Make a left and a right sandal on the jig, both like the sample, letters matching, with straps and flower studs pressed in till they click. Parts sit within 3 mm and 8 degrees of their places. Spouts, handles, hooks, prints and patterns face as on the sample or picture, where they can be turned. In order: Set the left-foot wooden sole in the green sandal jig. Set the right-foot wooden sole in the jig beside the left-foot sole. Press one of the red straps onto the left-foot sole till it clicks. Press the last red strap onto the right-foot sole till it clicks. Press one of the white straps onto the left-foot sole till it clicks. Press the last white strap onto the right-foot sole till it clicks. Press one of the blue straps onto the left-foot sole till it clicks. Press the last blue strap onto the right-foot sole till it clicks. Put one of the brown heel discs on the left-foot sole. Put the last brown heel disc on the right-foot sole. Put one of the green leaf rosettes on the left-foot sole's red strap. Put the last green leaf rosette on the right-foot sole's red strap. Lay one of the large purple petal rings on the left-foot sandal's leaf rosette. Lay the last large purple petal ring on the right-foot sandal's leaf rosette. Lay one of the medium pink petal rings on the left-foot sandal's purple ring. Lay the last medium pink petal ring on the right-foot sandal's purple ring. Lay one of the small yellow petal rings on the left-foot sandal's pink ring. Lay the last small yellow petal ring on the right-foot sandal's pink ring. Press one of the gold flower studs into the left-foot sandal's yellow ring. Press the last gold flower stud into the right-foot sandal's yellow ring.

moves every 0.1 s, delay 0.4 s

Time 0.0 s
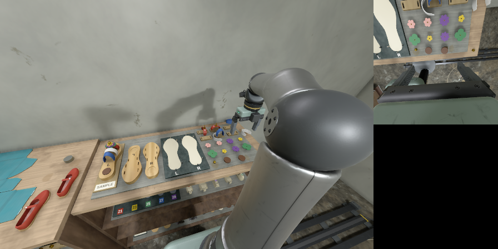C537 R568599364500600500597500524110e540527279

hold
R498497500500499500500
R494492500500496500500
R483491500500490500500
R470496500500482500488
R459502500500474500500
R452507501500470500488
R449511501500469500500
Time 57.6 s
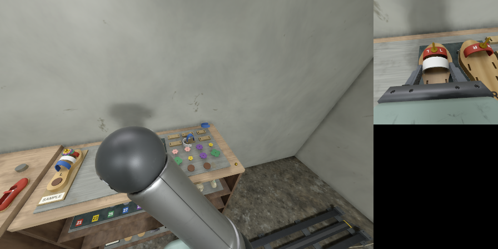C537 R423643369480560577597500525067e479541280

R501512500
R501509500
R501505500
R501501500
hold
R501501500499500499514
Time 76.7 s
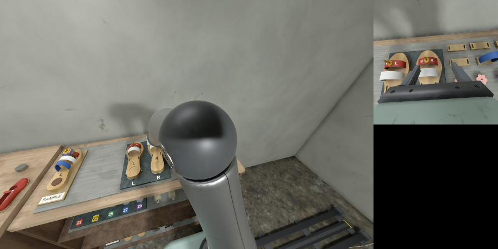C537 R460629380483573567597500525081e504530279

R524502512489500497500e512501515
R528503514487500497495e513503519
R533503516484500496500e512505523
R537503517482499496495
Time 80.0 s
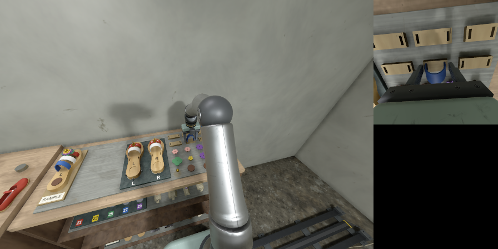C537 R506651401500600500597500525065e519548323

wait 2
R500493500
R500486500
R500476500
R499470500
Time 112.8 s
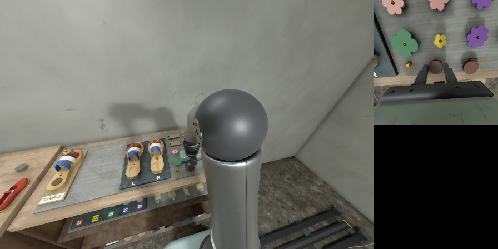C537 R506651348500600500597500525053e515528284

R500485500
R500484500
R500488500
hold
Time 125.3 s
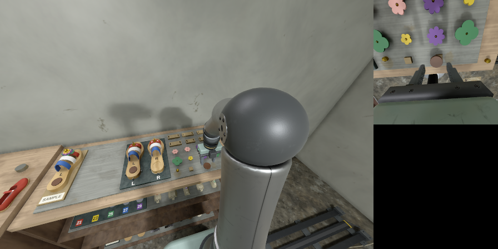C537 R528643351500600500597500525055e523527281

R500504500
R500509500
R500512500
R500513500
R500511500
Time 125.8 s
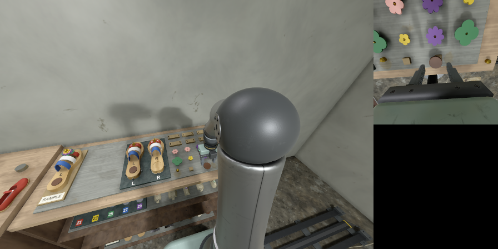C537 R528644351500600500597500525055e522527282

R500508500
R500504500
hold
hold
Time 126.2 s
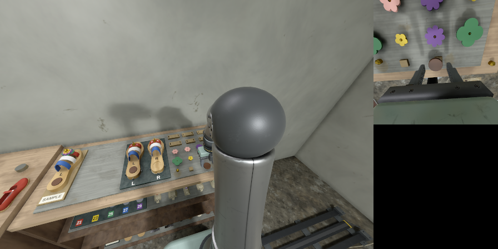C537 R528648351500600500597500525055e520528285

R500500500500501500467
hold
hold
hold
hold
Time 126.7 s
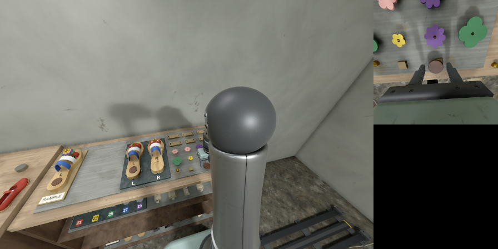C537 R528651351500600500597500525055e519529287

hold
R500492500
R500484500
R498478500
R493476500
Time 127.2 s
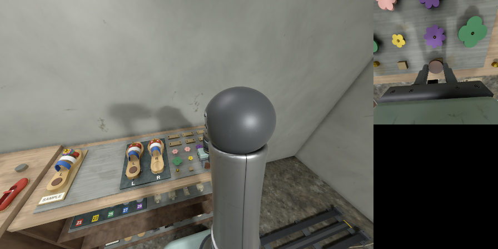C537 R528651351500600500597500525038e519529287

R481479499
R467485499
R456492499
R449496499
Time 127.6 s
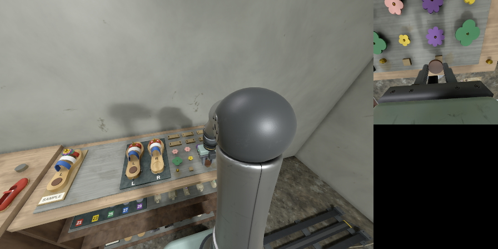C537 R527643351500600500597500524038e522527282

R447499499
R447500499500499501500
R447500499
R447500499
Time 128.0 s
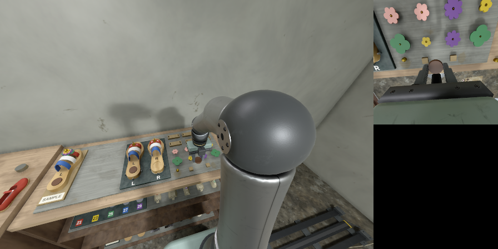C537 R512637351501600500597499524038e522526278

R447501499500500500500
R447502499
R451505499
R457508499e473509506
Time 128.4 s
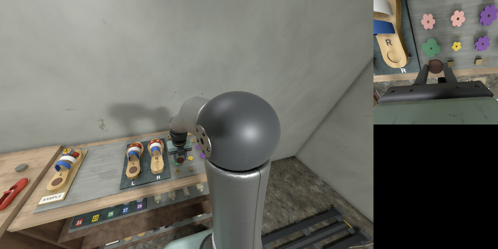C537 R488637350500600500597500525038e515527280

R471512499
R485513500
R495507501
R499502500
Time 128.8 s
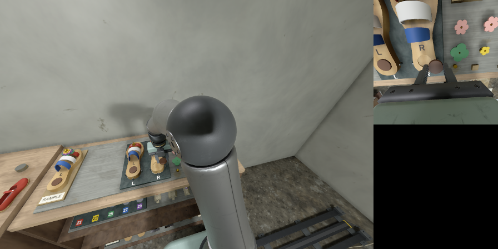C537 R466639350501600500597499525038e505530283

hold
hold
hold
R501502500
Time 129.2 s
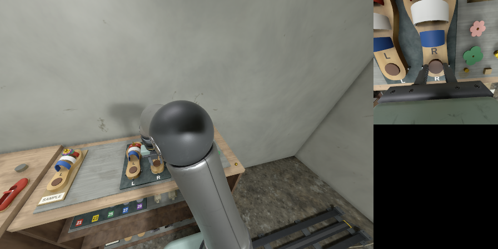C537 R460643350500600500597500525038e498533285

R501504499
R500505499
R500505500
R500503500
hold
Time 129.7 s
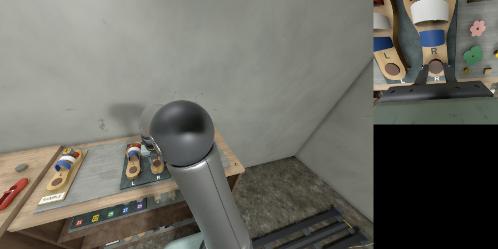C537 R460643350500600500597500525038e498533285

hold
R500500500500499500510
hold
hold
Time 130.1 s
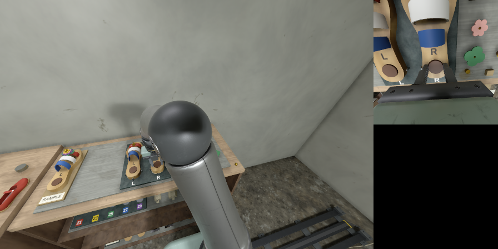C537 R460645349500600500597500525038e497534286

hold
hold
hold
R502495500500501500500
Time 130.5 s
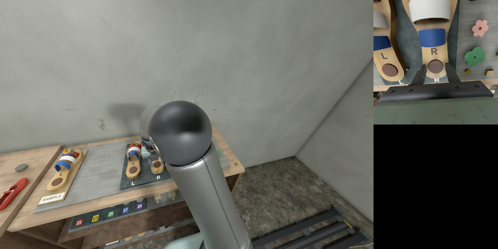C537 R460645349500600500597500526048e497534286

R506489502500502500500
R515487506500504500500
R526489510500507500500
R536494513500510500500
R541499515500511500510
R540504515499511500500
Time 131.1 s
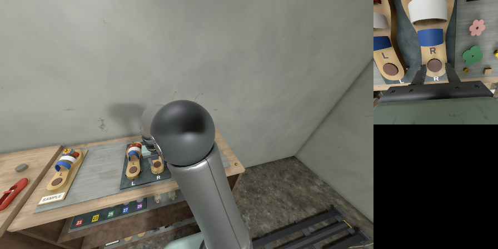C537 R461643350500600500597500525048e499533285

R534508512499509500510
R522511508500506500500
R511510504500503500500
R504506501
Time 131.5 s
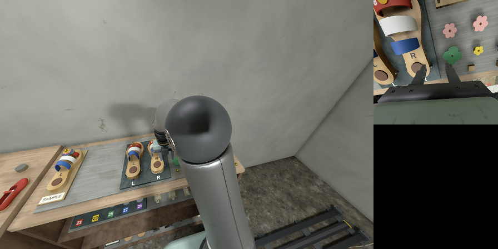C537 R476640355500600500599500511057e505531285

hold
R500501500
hold
R500500500
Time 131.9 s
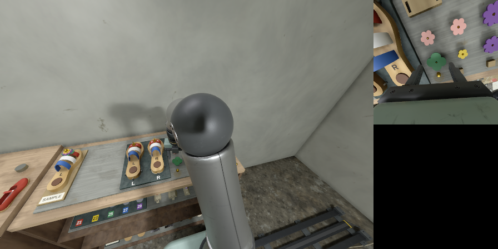C537 R486644359500600499600500502067e506532289

hold
hold
hold
R500504500501501500500
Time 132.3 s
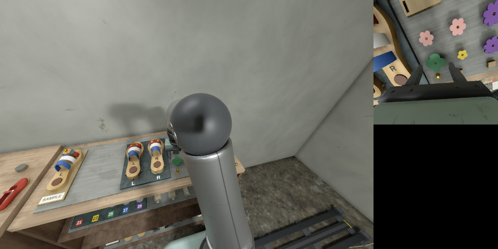C537 R487645359500600499600500502067e505532289

R499509500
R499512500
R500513500
R500511500
R500508500
R500504500
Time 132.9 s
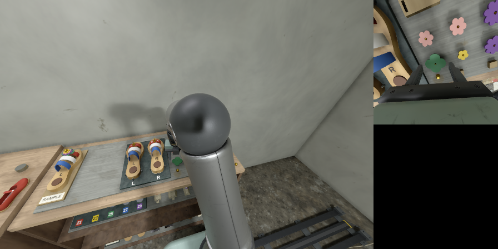C537 R486646359500600500600500501067e505532290

hold
hold
R500500500500500500472
hold
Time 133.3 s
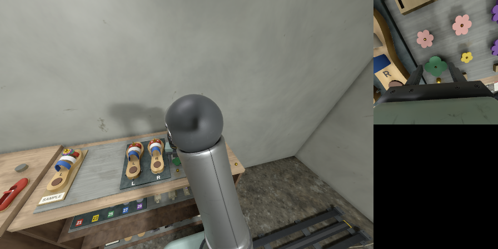C537 R486651359500600500600500501067e503534292

hold
hold
hold
hold
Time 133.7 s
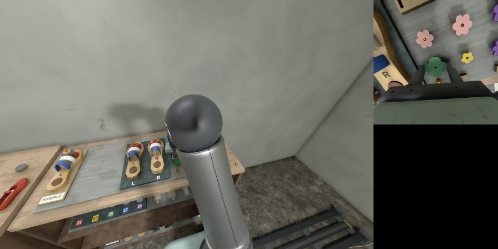C537 R486651359500600500600500501055e503534292

R500493500
R500485500
R500472500
R499463500
R495459502
R488462504500498499500
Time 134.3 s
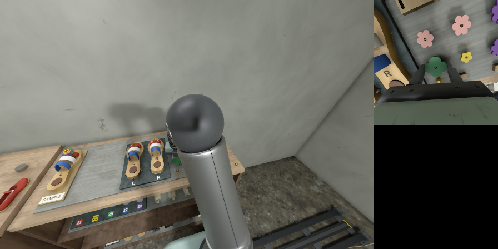C537 R486649359500600500600500501055e503533292

R475470507500497499500
R463478510500496500500
R455488513499495500500e475510511
R452495514500495501500
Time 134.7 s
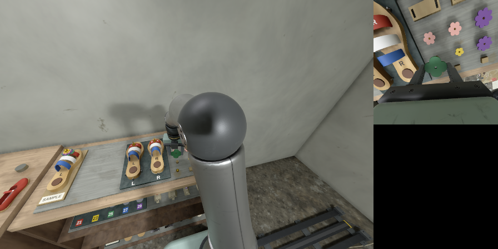C537 R485633360500600501600500501055e509530285

R450499515501495501500
R451499514500495500500
R451499514500495500500
R451499515501495501500
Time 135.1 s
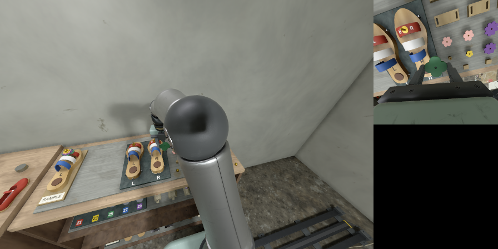C537 R468625364501600500600499508055e503532287

R451500514501494501500
R452501514500494500500
R455505513500495500500
R462508512500496501500
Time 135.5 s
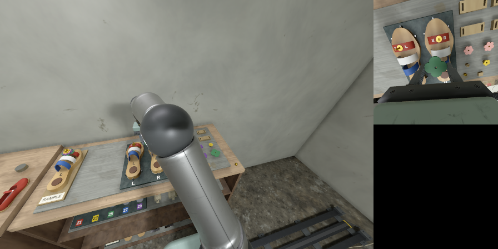C537 R446624370500600500599500515055e491539294

R475511507
R488512504
R495507501501499500500
hold
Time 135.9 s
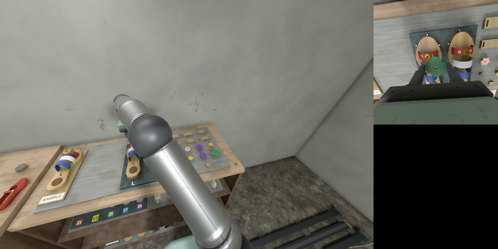C537 R426626376500600500597499524055e479551303

hold
hold
hold
R501503501500501501500
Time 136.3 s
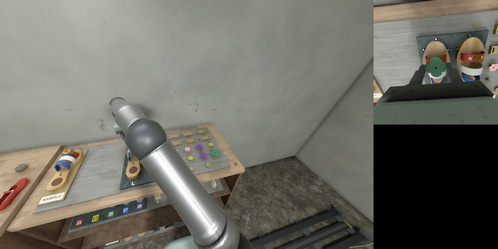C537 R420630378500600501597500525055e474556306

R502507501
R502511501
R501513500
R500513500
R500511500
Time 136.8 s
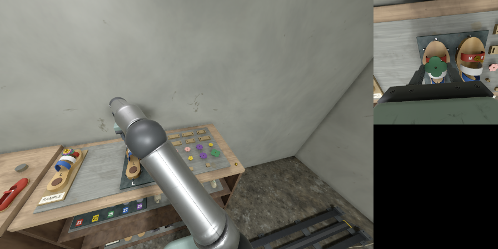C537 R421630378499600501597500525055e475556306

R500507500
hold
hold
R500500500500500500510
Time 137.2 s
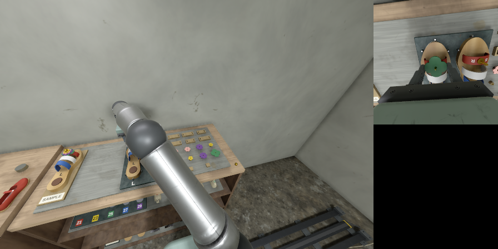C537 R421635378499600501597501525055e474557306

hold
hold
hold
hold
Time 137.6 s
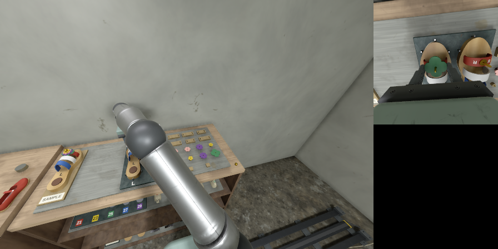C537 R421637378499600501597501525055e474557307

hold
R501493500
R504485500
R514479500e507489493
R525478499500500500503
R538484498500501500500
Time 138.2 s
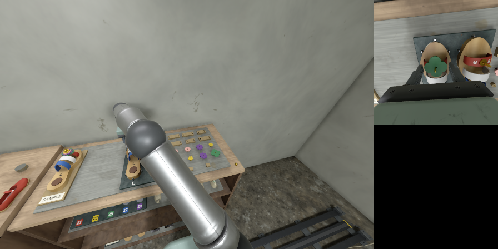C537 R421637378499600501597501525065e474557307

R548491499
R552497499499501499500
R552501498499500499503
R552503498
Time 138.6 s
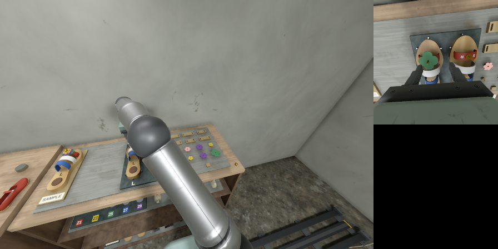C537 R429628378499600501597501525068e478552304

R552502498500501500500
R552502498
R552502498
R552502498
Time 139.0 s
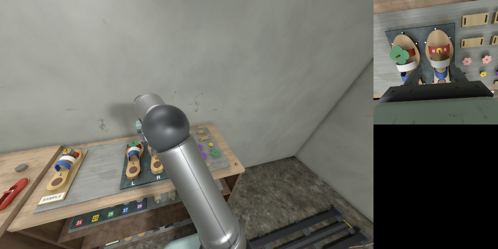C537 R452627377499600501597500524071e489543300

R551502498499501499500
R551502498
R552502499
R553502498500501500500
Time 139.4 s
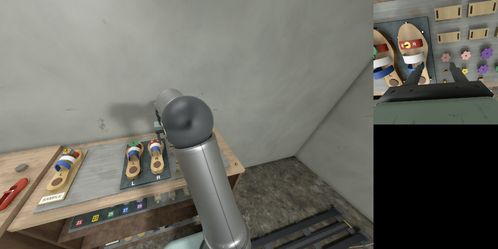C537 R475628376499600501597501523071e500536296

R552502498e513496497
R551502498
R551502499
R552502498500501499500
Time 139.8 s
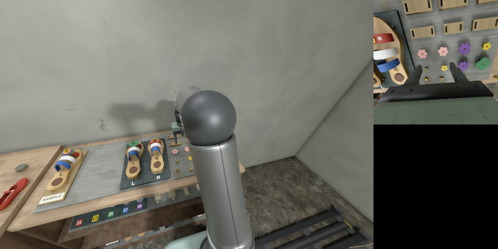C537 R498629376500600500598500522071e509533294

R551504498
R547510498
R543517499
R531522500500501500500
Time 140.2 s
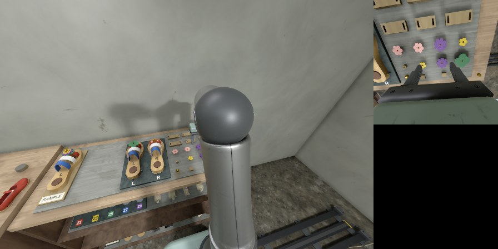C537 R521630375499600500598501521071e515531294

R519525499
R509523499
R504517500
R501510500
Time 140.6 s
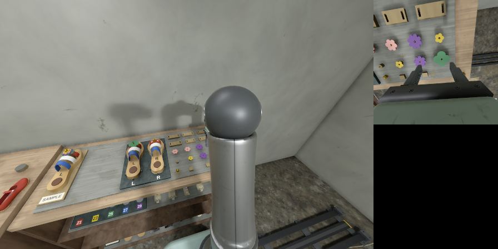C537 R540635374500600500598500520071e520532297

hold
hold
hold
hold
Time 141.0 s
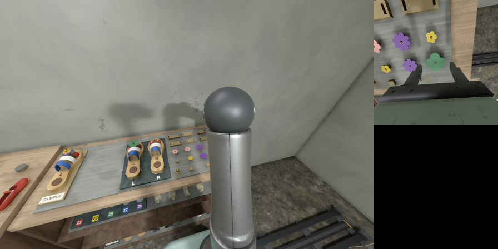C537 R544644374500600500598500520071e521534303

R499504500
R499509500
R499512500
R499513500
R500511500
R500508500
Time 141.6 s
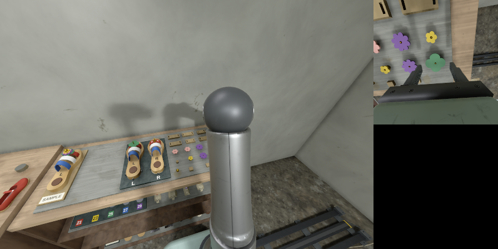C537 R544645374500600500598500520071e520535304

R500504500
hold
hold
R500500500500499500468
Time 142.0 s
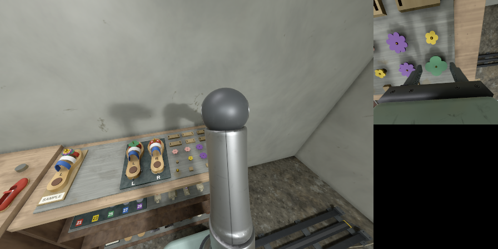C537 R544650374500600500598500520071e520536306

hold
hold
hold
hold
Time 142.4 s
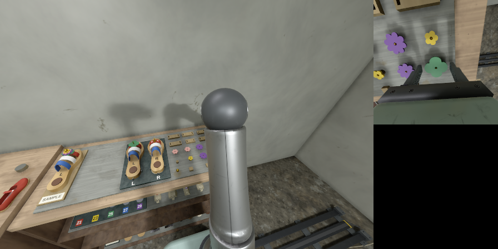C537 R544651374500600500598500520071e520537307

hold
R500493500
R500483500
R500470499
R499461500
R494457501
